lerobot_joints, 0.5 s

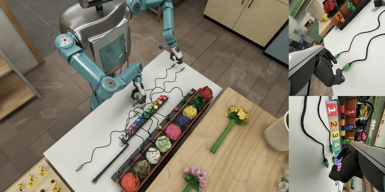R joints 81 5 -113 102 38 -115 86, 416 -94 890, 2 -67 -74, 100 3 0, 11, tips 18 28 107, 17 66 107, 6 43 74. L joints 22 81 -47 128 27 -55 66, 398 365 883, 0 5 -100, -100 -6 0, 11, tips 17 -28 107, 17 -66 107, 6 -44 74. Torso joints 336. Base. Camera 789 -509 1945, -30 40 -87, 74 67 5
{"right_j1.pos": 80.7, "right_j2.pos": 4.6, "right_j3.pos": -112.7, "right_j4.pos": 102.2, "right_j5.pos": 37.7, "right_j6.pos": -115.2, "right_j7.pos": 86.2, "right_grip.pos": 12, "right_thumb_x.pos": 17.5, "right_thumb_y.pos": 28.2, "right_thumb_z.pos": 106.8, "right_index_x.pos": 17.5, "right_index_y.pos": 66.1, "right_index_z.pos": 107.3, "right_middle_x.pos": 6.3, "right_middle_y.pos": 43.0, "right_middle_z.pos": 73.6, "left_j1.pos": 22.5, "left_j2.pos": 80.9, "left_j3.pos": -47.0, "left_j4.pos": 127.9, "left_j5.pos": 26.8, "left_j6.pos": -54.9, "left_j7.pos": 66.4, "left_grip.pos": 12, "left_thumb_x.pos": 17.3, "left_thumb_y.pos": -28.4, "left_thumb_z.pos": 106.5, "left_index_x.pos": 17.4, "left_index_y.pos": -65.5, "left_index_z.pos": 107.5, "left_middle_x.pos": 6.0, "left_middle_y.pos": -43.7, "left_middle_z.pos": 73.9, "t1.pos": 336.5, "forward.pos": 0.0, "left.pos": 0.0, "turn_left.pos": 0.0}

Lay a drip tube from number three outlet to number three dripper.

{"right_j1.pos": 80.7, "right_j2.pos": 4.8, "right_j3.pos": -112.8, "right_j4.pos": 102.4, "right_j5.pos": 37.6, "right_j6.pos": -115.1, "right_j7.pos": 86.3, "right_grip.pos": 12, "right_thumb_x.pos": 17.5, "right_thumb_y.pos": 28.1, "right_thumb_z.pos": 106.8, "right_index_x.pos": 17.5, "right_index_y.pos": 66.1, "right_index_z.pos": 107.3, "right_middle_x.pos": 6.3, "right_middle_y.pos": 43.3, "right_middle_z.pos": 73.5, "left_j1.pos": 22.5, "left_j2.pos": 80.8, "left_j3.pos": -47.0, "left_j4.pos": 128.0, "left_j5.pos": 26.7, "left_j6.pos": -55.2, "left_j7.pos": 66.4, "left_grip.pos": 12, "left_thumb_x.pos": 17.4, "left_thumb_y.pos": -27.6, "left_thumb_z.pos": 106.4, "left_index_x.pos": 17.3, "left_index_y.pos": -65.4, "left_index_z.pos": 107.3, "left_middle_x.pos": 5.9, "left_middle_y.pos": -43.7, "left_middle_z.pos": 73.3, "t1.pos": 336.5, "forward.pos": -0.6, "left.pos": -2.1, "turn_left.pos": -0.1}
